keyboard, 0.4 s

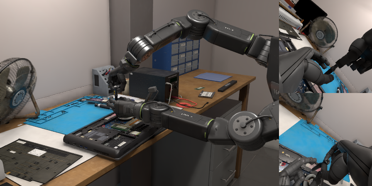R -88 314 1092, -7 100 -1, -74 -5 67, 3, tips 14 28 90, 15 48 91, 5 38 53, -9 36 47, -18 35 43. L -85 340 1080, -36 0 93, 93 0 36, 23, tips 13 -22 105, 20 -57 106, 5 -57 105, -8 -34 55, -18 -33 50. Camera 450, 0 28 96, 100 0 0

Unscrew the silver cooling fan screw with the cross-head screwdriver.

R> s1 e12 x3 L> s1
